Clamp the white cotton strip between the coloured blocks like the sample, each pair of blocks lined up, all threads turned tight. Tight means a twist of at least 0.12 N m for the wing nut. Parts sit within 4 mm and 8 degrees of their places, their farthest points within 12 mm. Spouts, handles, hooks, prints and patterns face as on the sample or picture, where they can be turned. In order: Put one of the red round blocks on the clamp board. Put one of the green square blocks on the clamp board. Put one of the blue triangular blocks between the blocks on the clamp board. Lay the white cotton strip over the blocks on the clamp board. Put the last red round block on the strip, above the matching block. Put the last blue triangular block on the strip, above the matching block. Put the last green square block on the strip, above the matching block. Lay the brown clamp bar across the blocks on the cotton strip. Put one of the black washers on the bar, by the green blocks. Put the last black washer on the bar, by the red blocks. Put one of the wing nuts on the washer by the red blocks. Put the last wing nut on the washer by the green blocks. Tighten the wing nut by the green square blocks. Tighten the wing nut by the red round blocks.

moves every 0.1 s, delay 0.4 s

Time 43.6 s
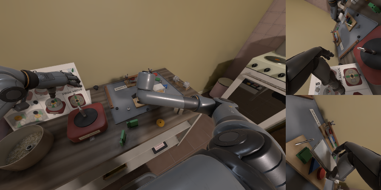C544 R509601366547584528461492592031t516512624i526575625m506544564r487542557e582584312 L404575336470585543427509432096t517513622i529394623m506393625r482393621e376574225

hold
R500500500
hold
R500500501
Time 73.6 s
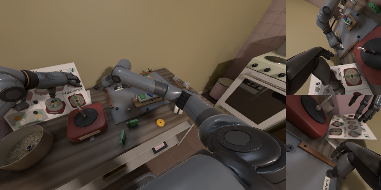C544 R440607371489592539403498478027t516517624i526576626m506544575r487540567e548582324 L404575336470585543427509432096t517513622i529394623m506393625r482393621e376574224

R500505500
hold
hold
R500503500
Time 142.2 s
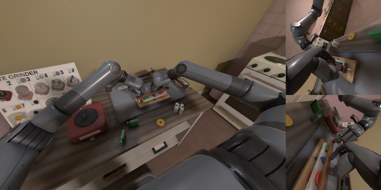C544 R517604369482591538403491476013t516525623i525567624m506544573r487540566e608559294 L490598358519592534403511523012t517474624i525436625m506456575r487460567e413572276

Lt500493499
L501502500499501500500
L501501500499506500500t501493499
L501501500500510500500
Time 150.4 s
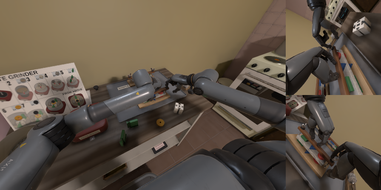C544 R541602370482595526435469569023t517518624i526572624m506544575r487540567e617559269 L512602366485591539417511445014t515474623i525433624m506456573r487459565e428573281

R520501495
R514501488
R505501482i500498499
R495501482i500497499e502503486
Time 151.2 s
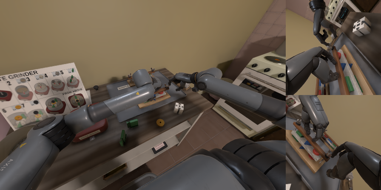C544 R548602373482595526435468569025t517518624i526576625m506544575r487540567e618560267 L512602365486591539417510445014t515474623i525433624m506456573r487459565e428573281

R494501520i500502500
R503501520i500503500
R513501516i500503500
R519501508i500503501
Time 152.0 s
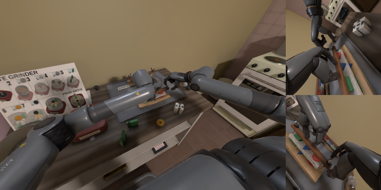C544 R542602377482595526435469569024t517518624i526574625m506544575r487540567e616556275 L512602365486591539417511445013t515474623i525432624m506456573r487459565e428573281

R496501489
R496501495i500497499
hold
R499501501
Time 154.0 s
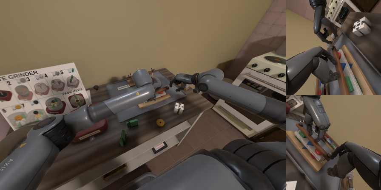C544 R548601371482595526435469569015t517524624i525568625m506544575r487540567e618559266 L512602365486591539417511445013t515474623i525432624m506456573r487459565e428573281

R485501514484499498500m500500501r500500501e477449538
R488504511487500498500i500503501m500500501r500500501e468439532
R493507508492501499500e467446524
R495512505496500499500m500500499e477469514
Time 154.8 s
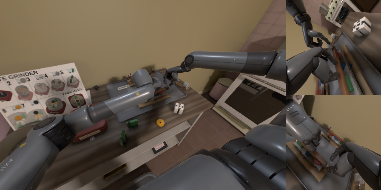C544 R539598379487599489434500575008t517529624i525564625m506544576r487540567e603525292 L512602365486591539417511445013t515474623i525432624m506456573r487459565e428573281

R500501501501518500500
R501501501500518500500
R501501501500519500500
R501501501500519500500i500500499
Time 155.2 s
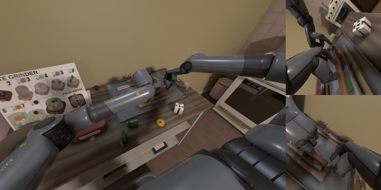C544 R539601379486598489446501584008t517529624i525564625m506544575r487540567e605530291 L512602365486591539417511445013t515474623i525432624m506456573r487459565e428573281

R500501500500518500500
R500501500501518500500
R501500501501518500500
R500500500500518500500
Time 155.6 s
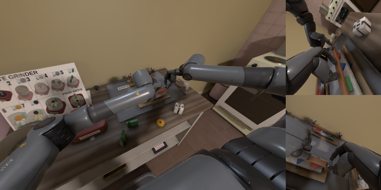C544 R539601379483598494471501596008t517529624i525564625m506544575r487540567e609536288 L512602365486591539417511445013t515474623i525432624m506456573r487459565e428573281

R500501500499518500500
R500501500500518500500
R500501500500518500500i500499501
R499501500500518500500t501500500
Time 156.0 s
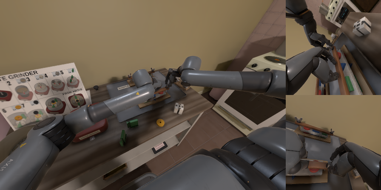C544 R539601378482598500499500600008t517529624i525564624m506544575r487540567e609536288 L512602365486591539417511445013t515474623i525432624m506456573r487459565e428573281

R499502500500518500500
R499502500499518500500i500499500
R499502500499513500500t503500500
R500502500500506500500
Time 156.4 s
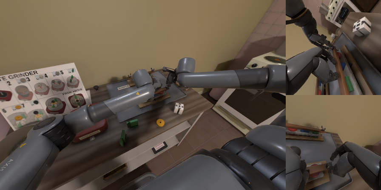C544 R539601378483598504526500597009t516529624i525565625m506544575r487540567e605529291 L512602365486591539417511445013t515474623i525432624m506456573r487459565e428573281

hold
Rt504500500i500498499
hold
R499501501499504500500t504500500
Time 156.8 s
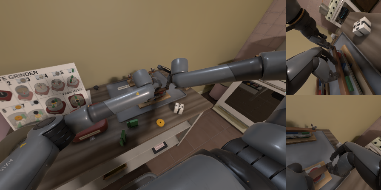C544 R539601378485598508548500588009t515529624i525564625m506544575r487540567e598520295 L512602366486591539417511445013t515474623i525432624m506456573r487459565e428573281

R499501501499511500500
R499501500500515500500
R498501500500516500500t504501500
R499502500500512500500t505501500
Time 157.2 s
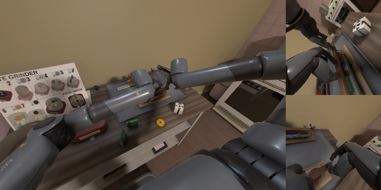C544 R539601378485598509549500587009t516529623i525564625m506544575r487540567e597520295 L512602365486591539417511445014t515474623i525432624m506456573r487459565e428573281

hold
R500502501t508501500
Rt509501500i500496499
hold
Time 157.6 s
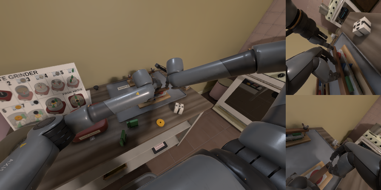C544 R539600377486598511565500576010t514528623i525565625m506544575r487540567e590514298 L512602365486591539417511445014t515474623i525432624m506456573r487459565e428573281

R499502501499505500500t510501501i500495499
R499502501499511500500t507501500
R498502501500510500500t504507499i499491498m500500499r500500498
R498501501t501512497i499487496m500500497r500500497
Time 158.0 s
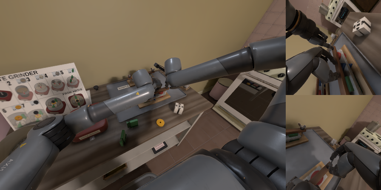C544 R539601377487598512568500573010t514528623i525566625m506544575r487540567e589513298 L512602366486591539417511445014t515474623i525432624m506456573r487459565e428573281

Rt502512497i499486496r500500497
Rt502508498i499488496m500500497r500500497
Rt501502500i499491498m500500497r500500497
Rt501499500i499494498m500500498r500500499
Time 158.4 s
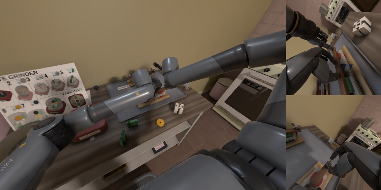C544 R539601377488598513576500565009t516529623i525566625m506544574r487540566e585511300 L512602366485591539417510445015t515476623i525432624m506456573r487459565e428573281

Rt501493501i500500499m500500501r500500502
Rt501486502i501506500m500500504r500500504
Rt501485502i501508500m500500505r500500504
Rt501486501i501507500
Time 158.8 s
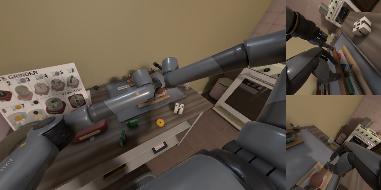C544 R539601377488598513576500565001t516536622i525564625m506544570r487540562e585511300 L512602366485591539417510445016t515477623i525432624m506456573r487459565e428573281

Rt501489501i500503500
Rt502492501
hold
R500501502499496500500t500502500
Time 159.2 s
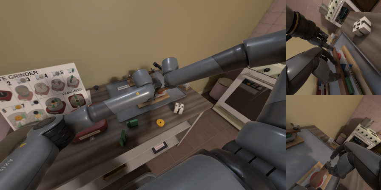C544 R539601377488598513576500565016t516525623i526571625m506544574r487540566e585511300 L512602366485591539417510445016t515476623i525432624m506456573r487459565e428573281

R500501503499490500500t500504500
R500501503500486500500t500504500 L499503501
R501501502500484501500t500503500e523516492 L499496501
R501500502500484501500 L495486499498502499500
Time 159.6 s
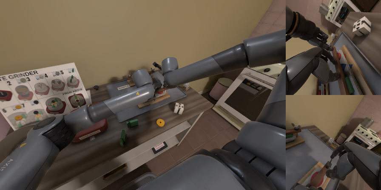C544 R539601377488598513575500566026t517516624i526572625m506544575r487540567e585510300 L512602365485591539417510445016t515476623i525432624m506456573r487459565e428573281

R499499502500484500500 L487476496496505498500t500502500i500499500m500500502r500501501
R498499501500484500500 L478476492493509497500i500499500
R498500501500485500500 L471483490491512496500r500500501
R499500501500489500500 L469493489489513496500t500501500
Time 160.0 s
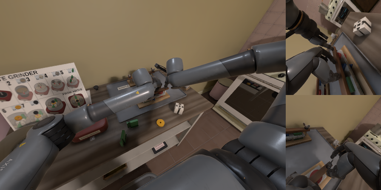C544 R539601377485598509559501580022t517519624i526572625m506544575r487540567e591515297 L512601365486591538417510445019t517478624i526429625m506456573r487459565e428572281

L470500488489513497500
L473505489490512497500
L476511491491511498500
L483514494493507499500
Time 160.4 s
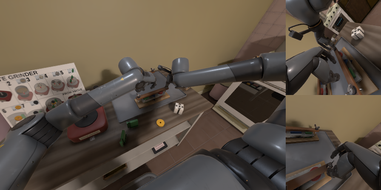C544 R538601378484598505539501592021t517520624i526572625m506544575r487540567e599521294 L502592361495595530410509457020t517479623i526428625m506456575r487460566e420568280

L493514497
L499510499499501500500
hold
hold
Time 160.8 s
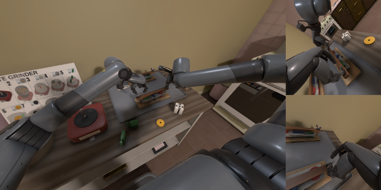C544 R538601378483598505537501593021t517520624i526572625m506544575r487540567e600522293 L491596357502599517404507472021t517479623i526428625m506456575r487460567e413569276

hold
hold
L500500499
R500500499
R500499498 L500500499
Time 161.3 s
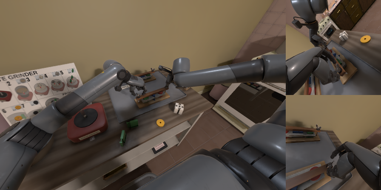C544 R538601378483598505538501593021t517520624i526572625m506544575r487540567e600522293 L490599356503599515404507473021t517479623i526428625m506456575r487460567e412571276

hold
R500500500
hold
Rt500504500i500497500 Lt500497500i500502500
R499500499t500505500i500495500 L499500500t500495500i499508500
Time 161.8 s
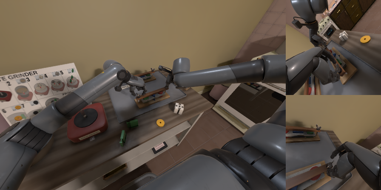C544 R538601378483598505538501593021t517520624i526572625m506544575r487540567e600523293 L490599356503599515404507473021t517479623i526428625m506456575r487460567e412571276

R499500498t500505500 L498499500t500495500i499509500
Rt500505500i500495500 Lt500496500i500504500
Rt500506499i500495499 L499500500500501500500t500496500i500503500
Rt501518495i498483495m500500497r500500498 L500500500500508500500t500496500
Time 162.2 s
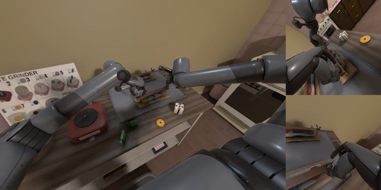C544 R538601378483598505538501593020t517521624i526572625m506544575r487540567e600523293 L490599356502599515404507473020t517479623i526428625m506456575r487460567e412571275

Rt500504499i500496499m500500499r500500499 L500500500500515500500t500499500i500499500
Rt501511497i499490497m500500498r500500498 L500500500500518500500t501491498i499509497m500500499r500500499
Rt501492502i501507502m500500502r500500501 L501500499499519500500t502481494i499519493m500500497r500500497
Rt501491502i501508503 L501499500499518500500t501483495i498517494
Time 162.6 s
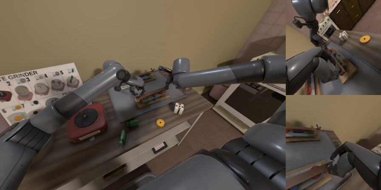C544 R538601377483598505538501593010t517528624i525565625m506544575r487540567e600523293 L490599356503599515404507474011t517473624i525436625m506456575r487460567e412571275

Rt501490502i501510503 L500499500500516499500t501484495i499517494m500500497r500500497
Rt500493501i500503501 L500499499500510499500i499514494m500500497r500500497
Ri500499499 L500499499500504500500t499487496i499513495m500500497r500500497
Rt501498500 L501499499t498491497i499508497m500500497r500500497
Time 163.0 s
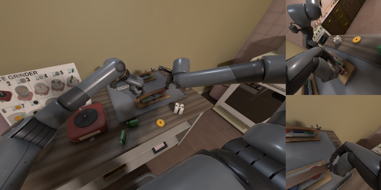C544 R538601377483598505537501593000t516534622i525558623m506544573r487540565e600523293 L490599356506599514400506499003t518468623i525440624m506456574r487460565e416569278

Rt502500500 Lt498494498i500505498m500500497r500500497
Rt502502500 L501499499500502500500t497498499i500501499m500500497
L500499500500508500500t496499500i500499500m500500497r500499498
Rt502503500 L500499500500514500500t496500500m500500499r500499500
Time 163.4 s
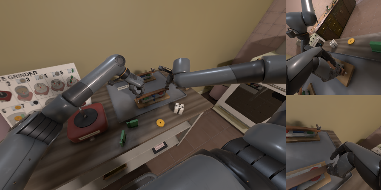C544 R538601377483598505538501593015t516524624i525566625m506544575r487540566e600523293 L490599356509599513401507514002t519468623i525442624m506456570r487460561e420567280

Rt501503500 L500499500500515500500t497496499i500503499
L501499499500513500500t497494498i500506498r500499500
Rt501503499 L501500498500508500500t495494498m500499499r500499499
Rt501504499 L500500499t494493498i500507498m500499498r500499498
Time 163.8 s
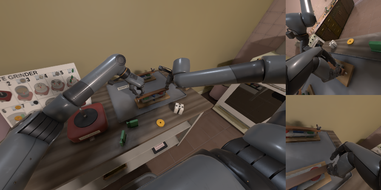C544 R538601377483598505538501593013t517525624i525565625m506544575r487540566e600523293 L490599356509599513402507519005t519469623i525440624m506456566r487459558e422566281

Lt493489497i499510497
Rt501504499 Lt493487496i499512496
Rt501500499i500504500 L500500499500500500500t495491497i500508497
Rt502493499i501510500 L500500499500496500500t499498499i500502499
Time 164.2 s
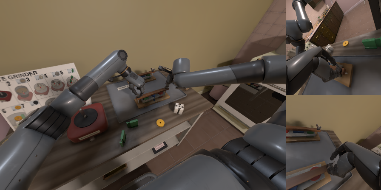C544 R538601377483598505537502593012t517526624i525565625m506544575r487540566e600523293 L490599356511599511407506535007t521470623i525439624m506456566r487458558e427563283

Rt502489500i501510500 L500500499499492500500t500501500i500499500
Rt502489500 L499500499500490500500t500502500i500498500
Rt501492500 L499500499500489500500t499502500i500497500e486505495
Rt499498500 L499500500500489500500t499503500i500497500
